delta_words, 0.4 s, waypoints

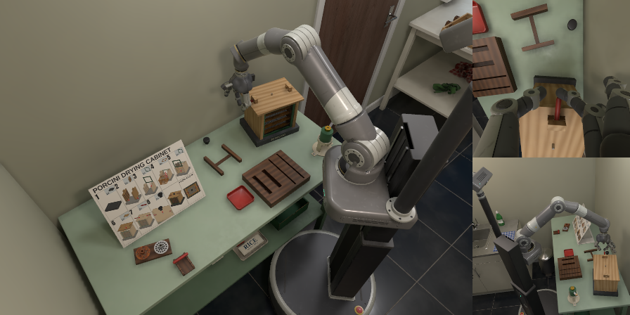R 10 1105 1236, -1 100 -2, -45 2 89, 17, tips 0 -21 175, 30 104 172, 0 19 178, -30 103 173. Base. Camera 1357, -1 77 64, 100 1 0

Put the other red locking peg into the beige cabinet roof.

R right 34 away 13 tipaway 0 open 2t500498500i500520485m500501500r500520486 B500500500
